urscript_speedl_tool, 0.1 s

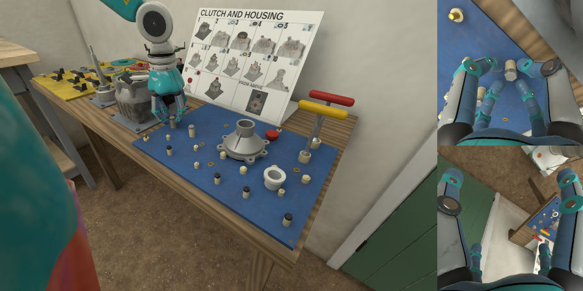R 394 -211 -61, 0 100 0, -68 0 73, 126, tips 0 -73 123, 72 0 123, 0 72 123, -72 0 123. L -124 250 453, 0 100 1, -78 0 63, 26, tips 0 20 123, 19 0 123, 0 -19 123, -20 0 123. Base. Head 47 37. Camera 1090, 0 61 79, 100 0 0

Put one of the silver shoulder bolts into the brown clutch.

speedl(in_tool([0.000, 0.000, 0.000, 0.00, 0.00, 0.00]), a=5) # right
rq_move(0) # right
set_thumb([0.000, 0.000, 0.000]) # right
set_index([0.000, 0.000, 0.000]) # right
set_middle([0.000, 0.000, 0.000]) # right
set_ring([0.000, 0.000, 0.000]) # right
speedl(in_tool([0.000, 0.000, 0.000, 0.00, 0.00, 0.00]), a=5) # left
rq_move(223) # left
set_thumb([0.000, -0.010, 0.000]) # left
set_index([-0.010, 0.000, 0.000]) # left
set_middle([0.000, 0.010, 0.000]) # left
set_ring([0.010, 0.000, 0.000]) # left
set_base([0.000, 0.000, 0.00])
set_head([0.00, 0.00])
